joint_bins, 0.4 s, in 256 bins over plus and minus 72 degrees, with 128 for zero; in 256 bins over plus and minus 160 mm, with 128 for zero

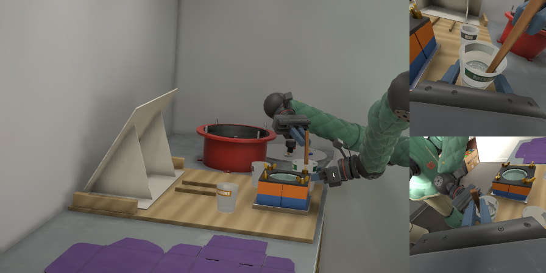R joints 25 77 -7 104 -30 93 -70, 588 -490 150, -18 91 -37, 98 20 0, 11. L joints 116 -15 -112 106 31 -72 -60, 601 -449 51, 82 -47 -32, -50 -87 0, 67. Torso joints 458. Base. Camera 1301 1446 576, -20 -96 -21, -98 19 7

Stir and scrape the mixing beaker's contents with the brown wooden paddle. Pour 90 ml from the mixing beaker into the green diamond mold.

128 128 128 128 128 128 128 0 128 128 128 128 128 128 128 148 128 128 128 128
